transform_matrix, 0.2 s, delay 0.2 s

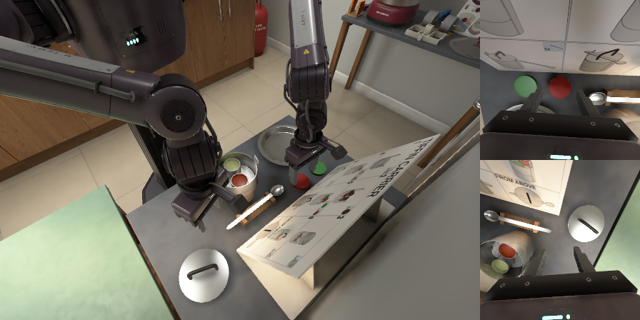R 523 -169 141, 0 0 -100, 22 -98 0, 54. L 586 126 48, 12 -2 -99, -17 -98 0, 66. Camera 734 -273 612, -44 43 -78, 72 69 -3
right matrix: 0.975 0.221 -0.002 0.523 0.221 -0.975 0.004 -0.169 -0.001 -0.004 -1.000 0.141; gripper: 0.054
left matrix: 0.977 -0.175 0.122 0.586 -0.174 -0.985 -0.019 0.126 0.123 -0.003 -0.992 0.048; gripper: 0.066

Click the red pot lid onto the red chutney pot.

right matrix: 0.889 0.458 0.000 0.564 0.458 -0.889 0.003 -0.240 0.002 -0.003 -1.000 0.136
left matrix: 0.977 -0.175 0.122 0.587 -0.174 -0.985 -0.018 0.126 0.124 -0.003 -0.992 0.048
